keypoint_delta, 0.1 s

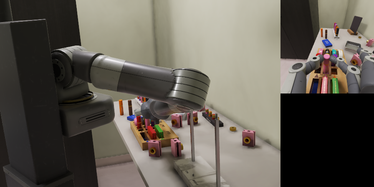R -2 467 1509, -22 35 91, 97 1 23, 15, tips 0 -22 176, 30 97 175, 0 16 178, -30 97 175. Base. Camera 593, -2 24 97, 100 8 0

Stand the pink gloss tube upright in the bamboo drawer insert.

R500506500515496506485496499t500505499i500501499m500494498r500502498 B500500500
